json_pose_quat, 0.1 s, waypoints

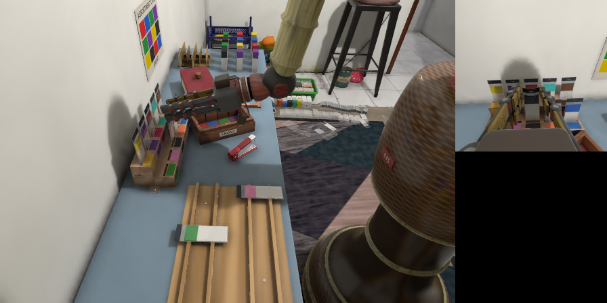R 748 -107 150, 96 -2 -27, -3 -100 -1, 39. Camera 611 536 553, -1 -76 -65, -100 1 0
{"arm": {"position": [0.748, -0.107, 0.150], "rotation": [0.005, 0.798, -0.013, 0.602], "gripper": 0.039}}

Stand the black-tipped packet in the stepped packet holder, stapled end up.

{"arm": {"position": [0.748, -0.107, 0.142], "rotation": [0.007, 0.802, -0.010, 0.598], "gripper": 0.038}}
